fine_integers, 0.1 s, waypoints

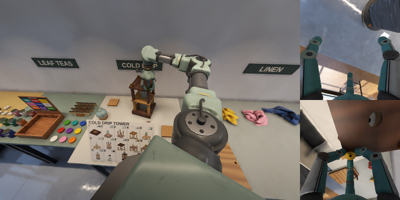R 404 -560 336, 0 0 -100, -46 -89 0, 25, tips 0 -20 147, 19 11 147, -17 10 146. L 96 539 450, 0 0 -100, 0 -100 0, 142, tips 0 82 147, 71 -41 147, -71 -41 147. Base. Head -57 43. Camera 70 -70 776, 40 -61 -69, -84 -55 0
40430,-56024,33616,30508,-7429,-38,2478,0,-1982,14707,1864,1077,14734,-1686,1043,14632,9582,53898,45022,-31407,6,47,14210,0,8200,14657,7107,-4106,14653,-7111,-4100,14653,0,0,0,-9905,7546

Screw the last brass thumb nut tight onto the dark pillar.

40442,-56023,33591,31390,802,-47,3514,0,-2531,14700,2210,1274,14732,-2191,1324,14620,9513,53832,45070,-31420,7,50,14210,0,8202,14656,7109,-4108,14652,-7113,-4101,14652,-8,11,-1,-9769,7556
